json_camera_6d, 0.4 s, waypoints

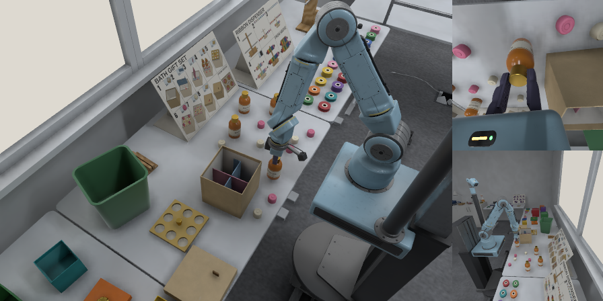R 178 35 1244, -1 65 76, -37 70 -60, 27. Base. Camera 1093, 1 -65 -76
{"arm": {"position": [0.178, 0.035, 1.244], "rotation": [0.927, 0.292, -0.235, -0.375, 0.704, -0.604], "gripper": 0.027}, "base": [0.000, 0.000, 0.000]}

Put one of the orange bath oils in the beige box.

{"arm": {"position": [0.168, -0.045, 1.140], "rotation": [0.927, 0.292, -0.234, -0.374, 0.703, -0.605], "gripper": 0.001}, "base": [0.000, 0.000, 0.000]}
